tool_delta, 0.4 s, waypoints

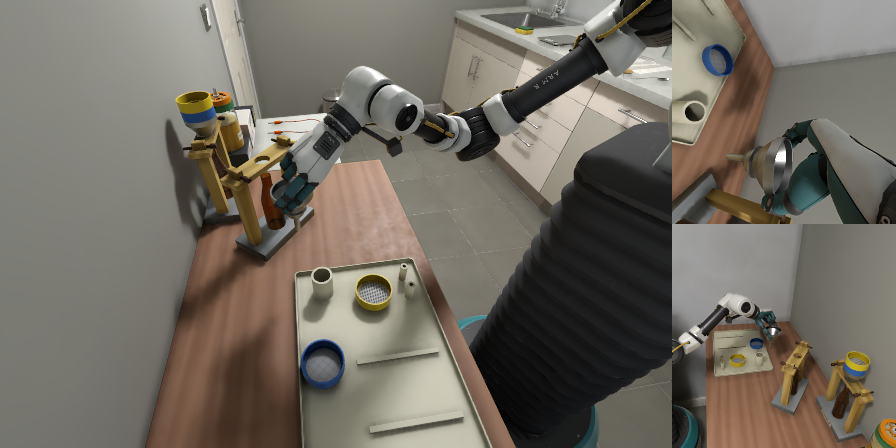R -94 357 473, -63 75 20, -30 0 -95, 78, tips 16 2 124, 24 95 125, 6 95 125, -10 42 56, -22 42 51. Base. Camera 619, -2 69 72, 100 3 0

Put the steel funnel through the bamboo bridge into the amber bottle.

R411451487508500510485t499519500i499491501m500491500r500501500l501500500 B500500500
